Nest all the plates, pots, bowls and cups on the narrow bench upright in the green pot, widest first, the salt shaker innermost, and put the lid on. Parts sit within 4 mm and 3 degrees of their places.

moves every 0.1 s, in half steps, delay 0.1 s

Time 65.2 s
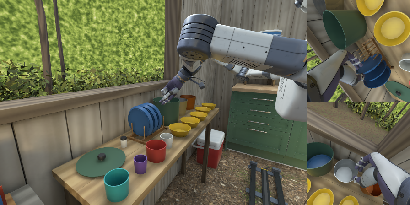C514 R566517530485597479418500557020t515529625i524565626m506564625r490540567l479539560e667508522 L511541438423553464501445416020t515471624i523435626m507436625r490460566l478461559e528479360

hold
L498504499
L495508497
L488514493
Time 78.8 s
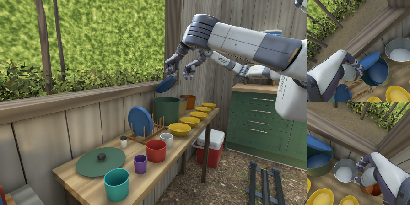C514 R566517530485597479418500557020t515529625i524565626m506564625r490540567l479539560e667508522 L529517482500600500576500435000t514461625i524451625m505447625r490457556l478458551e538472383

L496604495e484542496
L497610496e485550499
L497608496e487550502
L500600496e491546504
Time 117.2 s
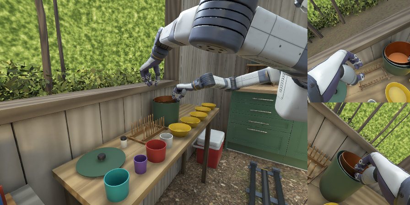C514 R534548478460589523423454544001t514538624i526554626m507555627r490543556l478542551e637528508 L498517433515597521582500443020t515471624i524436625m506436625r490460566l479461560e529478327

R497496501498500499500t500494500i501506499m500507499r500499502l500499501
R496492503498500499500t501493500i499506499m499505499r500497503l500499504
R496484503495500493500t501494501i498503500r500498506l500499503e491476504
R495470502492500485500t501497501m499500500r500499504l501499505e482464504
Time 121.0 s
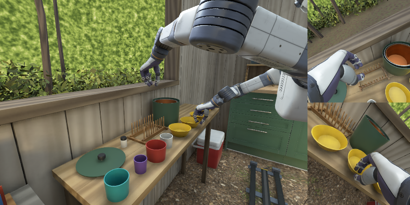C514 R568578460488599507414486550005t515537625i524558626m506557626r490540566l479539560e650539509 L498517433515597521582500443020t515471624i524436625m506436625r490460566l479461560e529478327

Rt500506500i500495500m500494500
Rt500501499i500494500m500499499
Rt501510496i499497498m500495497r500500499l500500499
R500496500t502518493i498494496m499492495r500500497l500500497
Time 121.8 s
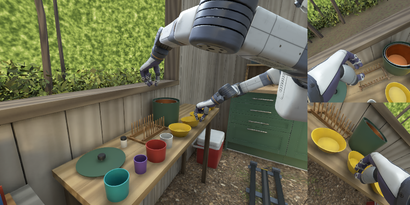C514 R569571460487599507414486550000t515541624i524555626m506554626r491540562l479539556e648536509 L498517433515597521582500443020t515471624i524436625m506436625r490460566l479461560e529478327

R506390489t502513495i498492497m500492496r500500497l500500498
R504386488m500491495l500500498
R499388493i497491496r500501497l500500498
R488396501t502515494i497490496m498490495l500501498e459444501
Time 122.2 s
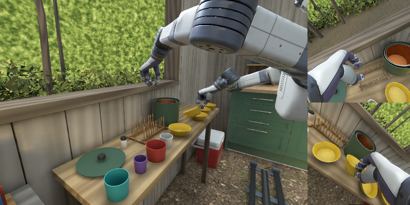C514 R569548458487599507414486550000t515541624i524555626m507554626r491540559l479540553e640527510 L498517433515597521582500443020t515471624i524436625m506436625r490460566l479461560e529478327

R476404508t502517493i498489495m498489494r499501498e463426505
R462412516t502518493r499501499l500501499e471418507
R449418523l500501499e474430502
R438432533r500502499
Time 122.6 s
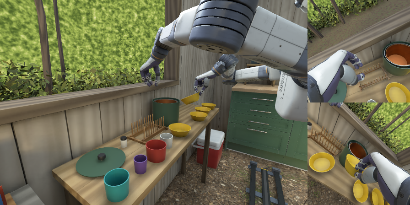C514 R561528461488599507414486550000t515541624i525555625m506554626r490541557l478541551e634512511 L498517433515597521582500443020t515471624i524436625m506436625r490460566l479461560e529478327

R426448542
R416466548
R411482553
R410496554
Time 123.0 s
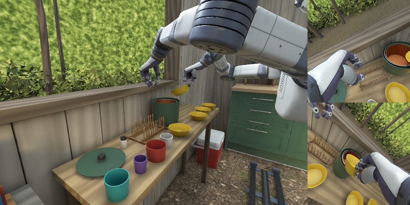C514 R546522470488599506414487550000t515541624i525555625m506554626r490543556l478541551e629507509 L498517433515597521582500443020t515471624i524436625m506436625r490460566l479461560e529478327

R413508558
R426516549
R449516537
R471512521
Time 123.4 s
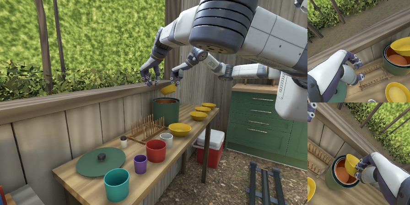C514 R530524480488599506414487550000t515541624i525555625m506554626r490543556l478541551e624508506 L498517433515597521582500443020t515471624i524436625m506436625r490460566l479461560e529478327

hold
R497502501
hold
hold
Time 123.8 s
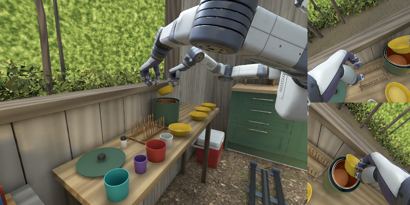C514 R529525480488599507414486550000t515541624i525555625m506554626r490543556l478541551e624508506 L498517433515597521582500443020t515471624i524436625m506436625r490460566l479461560e529478327

R500512500501500498500
R499526502499500497500
R496548503497500494500
R494564503494500490500
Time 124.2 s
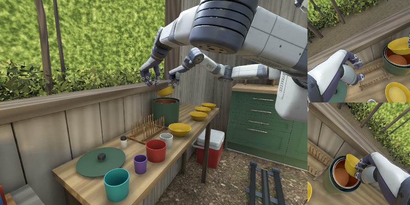C514 R529531480491599505414489550000t515541624i525555625m506554626r490543556l478541551e624510505 L498517433515597521582500443020t515471624i524436625m506436625r490460566l479461560e529478327

R494574503491500486500
R492572503491500484500
R494564503489500483500
R494558503488500480500
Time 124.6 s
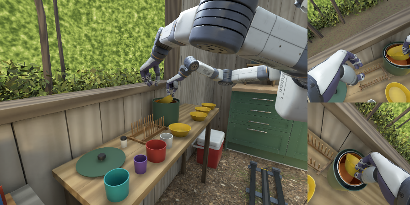C514 R528544481501600499413501550000t515541624i525555625m506554626r490543556l478541551e623516503 L498517433515597521582500443020t515471624i524436625m506436625r490460566l479461560e529478327

R494550503485500476500
R494544503483500473500
R496538503482500470500
R500534500483500468500t502514495i497492497m500491495
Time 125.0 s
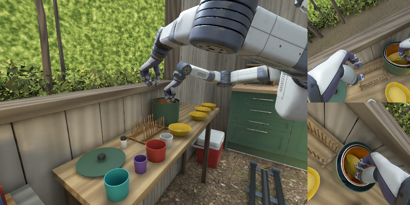C514 R528554481523597487416526548000t515541624i525555625m506554626r490543556l478541551e617518498 L498517433515597521582500443020t515471624i524436625m506436625r490460566l479461560e529478327

R500526500484500471500t501505499i499497499m500497499
R500520500486500479500t500499500i500501500m500501500
R497510501492500489500t500498499i501504500m500504500
Rt500497499i501505500m500506500
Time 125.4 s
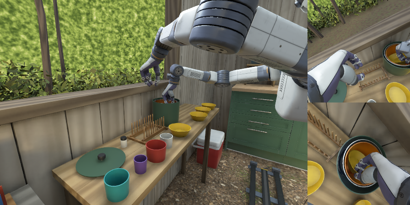C514 R528558481535591479421540546003t515538625i524556625m507556626r490543556l478541551e612517493 L498517433515597521582500443020t515471624i524436625m506436625r490460566l479461560e529478327

R499498502t500495499i500506500m499506500r500500503l500500503
Rt500495500i499502500m499503500r500499504l500499503
R499500502r500498507l501498506
Rl500499504
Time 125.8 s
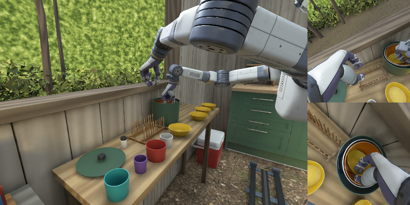C514 R528557481535591479421540546012t515533624i524561625m506561626r490541561l478540555e612516493 L498517433515597521582500443020t515471624i524436625m506436625r490460566l479461560e529478327

Rr500500503l500500503
R500496500502500501500r500500502l500500502
R500492500503500504500r500500502
R499482502505500507500
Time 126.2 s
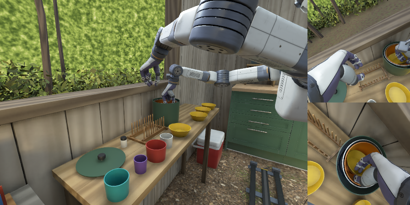C514 R528556481533592481420539546013t515533624i524560625m506561626r490541565l478540558e612516493 L498517433515597521582500443020t515471624i524436625m506436625r490460566l479461560e529478327

R496470503507500513500r500499501l500500501
R495458502509500516500e515482519
R496448503512500520500
R505444503515500524500t500496500i500504500m501503499l501499501
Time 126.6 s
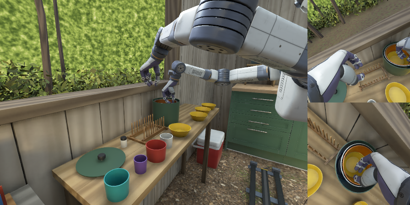C514 R527549482524596486417527548013t515533624i524560625m506561626r490540566l478540559e615513497 L498517433515597521582500443020t515471624i524436625m506436625r490460566l479461560e529478327

R521446502515500524500
R548460503512502520500
R574478505509502516500
R594498506509502514500
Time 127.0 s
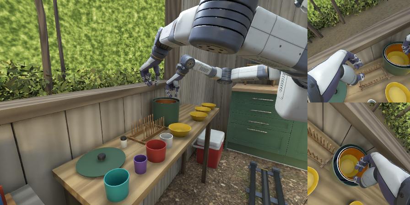C514 R535541483509600495414510551020t515529624i524564625m507564625r490540566l479539560e625514505 L498517433515597521582500443020t515471624i524436625m506436625r490460566l479461560e529478327

R603512507506504510500
R607524507504504509500e596524541
R605534506505504507500e602520538
R603542507507504508500
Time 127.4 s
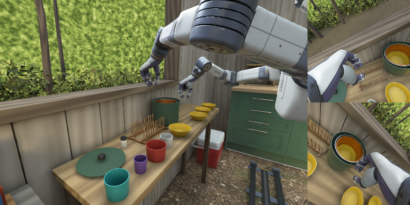C514 R558546485500600500415500553020t515529624i524564625m507564625r490540566l479539560e645519515 L498517433515597521582500443020t515471624i524436625m506436625r490460566l479461560e529478327

R598550507507504508500
R595556505504504509500
R592562506504502509500
R588564505505502507500
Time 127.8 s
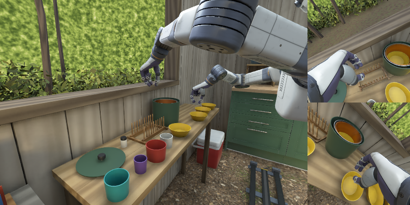C514 R577558487493600505417491555020t515529624i524564625m507564625r490540566l479539560e666524518 L498517433515597521582500443020t515471624i524436625m506436625r490460566l479461560e529478327

R581564504507504508500
R565554505505504507500
R546540504
R524522501502500501500
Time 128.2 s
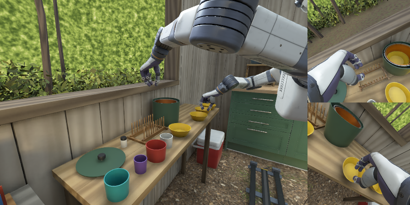C514 R589567488489599508419486557020t515529624i524564625m507564625r490540566l479539560e683526517 L498517433515597521582500443020t515471624i524436625m506436625r490460566l479461560e529478327

R509510500502500501500
hold
hold
hold
R500506500
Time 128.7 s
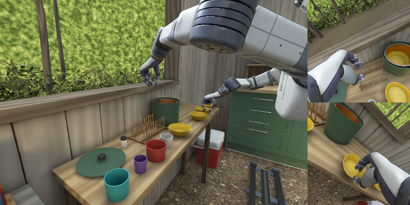C514 R590568488488599508419486556020t515529624i524564625m507564625r490540566l479539560e685526517 L498517433515597521582500443020t515471624i524436625m506436625r490460566l479461560e529478327

R500512500
R500524500
R500532500
R500540500e499508497
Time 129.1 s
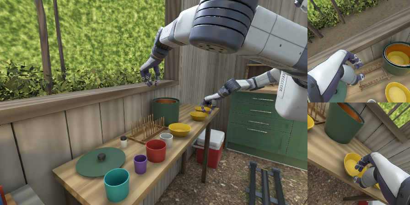C514 R590572488488599508419486556020t515529624i524564625m507564625r490540566l479539560e685528517 L498517433515597521582500443020t515471624i524436625m506436625r490460566l479461560e529478327

R500540500t500504500i500496500m500496500
R500528500
R500516500t500504500i500496500m500496500
Rt500503500i500496500m500496500
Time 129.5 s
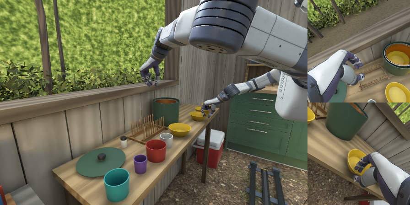C514 R590578488488599508419486556012t515533624i524560625m507560625r490540566l479539560e685529516 L498517433515597521582500443020t515471624i524436625m506436625r490460566l479461560e529478327

R500502500t500503500i500496500m500496500
Rt500503500i500495500m500496500
Rt500503500i500495500m500495500
Rt500504500i500495500m500495500
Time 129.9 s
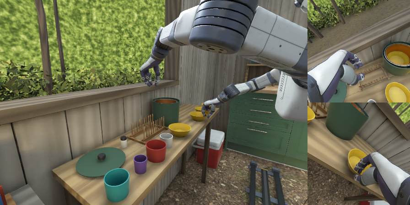C514 R590578488488599508419486556004t515536624i524555625m507555625r490540566l479539560e685529516 L498517433515597521582500443020t515471624i524436625m506436625r490460566l479461560e529478327

Ri500495500m500495500
R500490500t500506498i499498499m499498499l500500499
R500476500t501514495i498495497m499496497r500500497l500500498
R493448496t502520492i498493496m499493495l501500497
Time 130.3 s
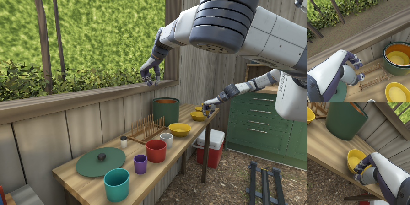C514 R590576488488599508419486556000t515538624i524553625m506553625r490540565l479539559e685528516 L498517433515597521582500443020t515471624i524436625m506436625r490460566l479461560e529478327

R487422491i498492496m499492495r500500497
R475402482500498500500i498490496m499490495r500500497l501500497
R464396479500496500500r500500497
R456396477t502515494r500500497l500500498e421468513
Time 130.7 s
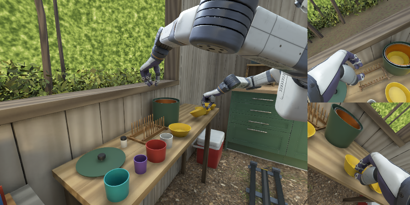C514 R585558485488599508418485555000t515540623i524553625m506554625r490540561l480539555e677525518 L498517433515597521582500443020t515471624i524436625m506436625r490460566l479461560e529478327

R450398478500496500500r500500497l500500498e416464510
R444402482
R439406483m499489494r500501498l500501498
R431414486500498500500
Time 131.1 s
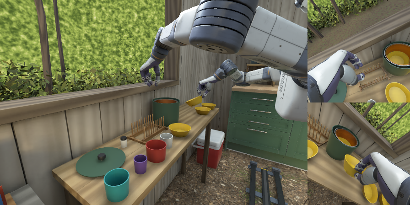C514 R574538481488599508417486554000t515540623i524553625m507554625r491540558l479539553e659518519 L498517433515597521582500443020t515471624i524436625m506436625r490460566l479461560e529478327

R421420488500496500500
R413436493500496500500r499501499l500501499
R407452496500496500500
R402470501
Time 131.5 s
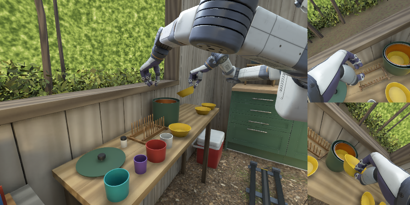C514 R554524478489599507415487551000t515540623i524552625m507554625r490541557l478541552e641512515 L498517433515597521582500443020t515471624i524436625m506436625r490460566l479461560e529478327

R401484504502496501500t503515494r500502499l500501499e435478473
R399498508
R402508510501498503500
R420514510
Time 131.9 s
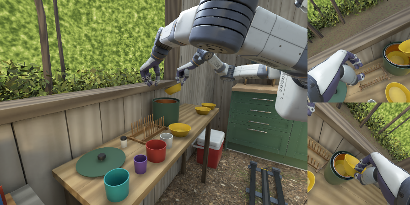C514 R536523479489599507414487550000t515540623i524552625m507554625r490543556l478542551e627508508 L498517433515597521582500443020t515471624i524436625m506436625r490460566l479461560e529478327

R448512509501498503500
R475508505
hold
hold
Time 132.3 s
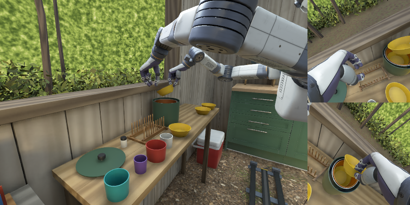C514 R529525480488599507414486549000t515540623i524553625m507554625r490543556l478542551e624509505 L498517433515597521582500443020t515471624i524436625m506436625r490460566l479461560e529478327

R500500500
hold
R500506500498500499500
R499514502
R500532504496500495500
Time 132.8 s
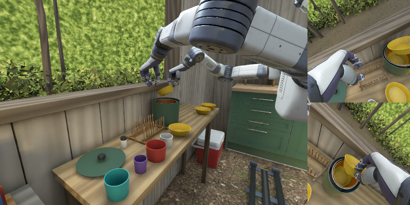C514 R529525480488599507414486549000t515540623i524553625m507554625r490543556l478542551e624510505 L498517433515597521582500443020t515471624i524436625m506436625r490460566l479461560e529478327

R499554506496500491500
R496570507493500487500m498488493
R494572508492500485500
R495568506489500483500e493516492
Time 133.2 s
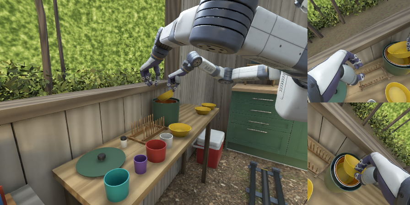C514 R529538481496600502413496550000t515540623i524552625m507553625r490543556l478542551e624515504 L498517433515597521582500443020t515471624i524436625m506436625r490460566l479461560e529478327

R495560506488500480500
R495550504487500477500
R496542503486500475500
R497538501484500474500
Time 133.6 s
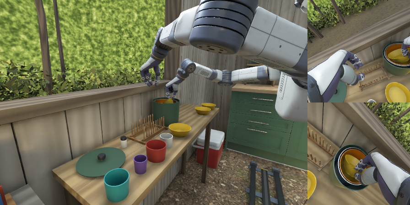C514 R529549482512599493414514549000t515540623i524553625m507553625r490543556l478542551e620517501 L498517433515597521582500443020t515471624i524436625m506436625r490460566l479461560e529478327

R500536500483500473500
R502530501484500474500t501509497i498495498m499493496
R500522500488500480500t500501500i500499500m500499500
R500514500493500487500t500499499i500503500m500503500
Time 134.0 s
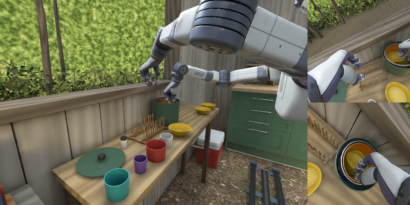C514 R529555482528595484418533547000t515538624i524552625m506553625r490543556l478542551e615517496 L498517433515597521582500443020t515471624i524436625m506436625r490460566l479461560e529478327

R499508502497500494500t500498499i501505500m500505500
R497502501t500498499
Rt500499500
Ri500501500
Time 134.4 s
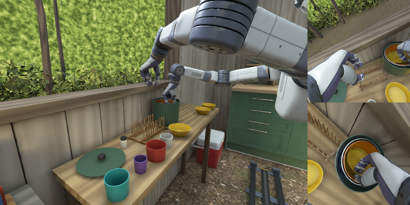C514 R529556482532593481419537546007t515535623i525557625m506557625r490543556l478542551e614516495 L498517433515597521582500443020t515471624i524436625m506436625r490460566l479461560e529478327

hold
hold
R499494502501500503500 L504506500
R499486502503500506500 L514516499499500502500
R496472503507500513500 L542544497496500507500
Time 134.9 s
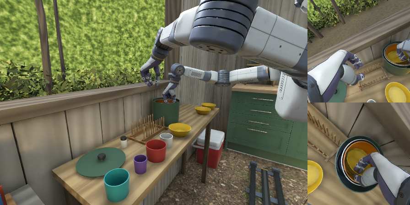C514 R529555482531594482419535546008t515535623i525557625m506558625r490543556l478542551e614516496 L499518433514597521582501443020t515471624i524436625m506436625r490460566l479461560e529478327

R496460503511500517500 L568570495494500511500
R497444505513500523500 L582586494493498512500
R504436509514502525500t500496500i500506500m500506500r500499502l500499502 L585588493493498512500e495512504
R521436525510502523500r500499504l500499503 L586590496493500512500
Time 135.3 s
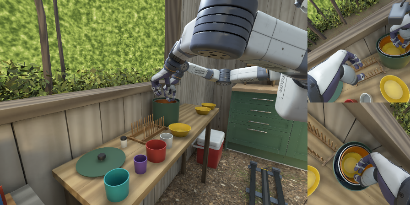C514 R528545483516598490415519549010t515534623i525559625m506559625r490542556l478541551e618514500 L514534432506598517582505443020t515471624i524436625m506436625r490460566l479461560e528481326

R540440544505504521500t500496501r500497505l501497504 L585588497493500512500
R557446564498504517500i499502501r500499506l501499505e576492553 L586590496493498512500
R566452576493504514500t500498501e585490554 L583588496493498512500
R573454581491506513500r500501503l500500503 L584588495493500512500
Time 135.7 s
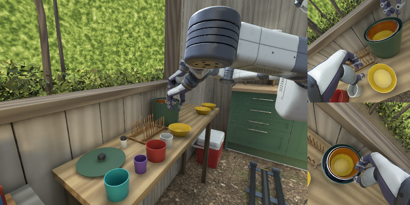C514 R538534495503599490415507551019t515530624i524564626m506564625r490540563l479539557e632512510 L531553431497599512582510443020t515471624i524436625m506436625r490460566l479461560e526487334

R573452579491506513500r500500502 L582584495493500512500e490536574
R572450578492504511500l500500502 L571568494494500511500e496532572
R570448578492504511500r500499501 L554548497495500509500e499532558
R570452578492506511500r500500501 L530526498e499520531
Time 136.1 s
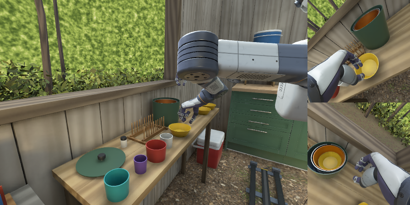C514 R552523511493599484416503554020t515529625i524564626m506564625r490540565l478539559e650511518 L545566430489599509581514443020t515471624i524436625m506436625r490460566l479461560e524494347

R569456575492506511500
R560470566493504510500
R548486550494504508500
R525496529
